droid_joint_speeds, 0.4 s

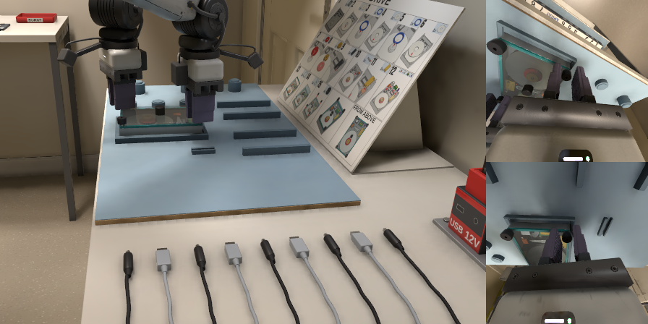R joints -24 2 -51 85 -19 -68 30, 59 21 57, 0 0 -100, 44 -90 0, 22. L joints -5 24 -104 90 -12 -69 -41, -96 82 56, 0 0 -100, -52 85 0, 22. Torso joints 671. Base. Camera 144 -859 347, 0 92 -40, 100 2 3

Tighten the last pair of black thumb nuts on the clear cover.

[0.41, 0.25, -0.64, -0.01, 0.34, -0.14, -1.37, 0.77, -0.47, 0.05, 0.68, 0.00, -0.22, 0.14, 1.47, 0.77, 0.001, 0.000, 0.000, 0.000]
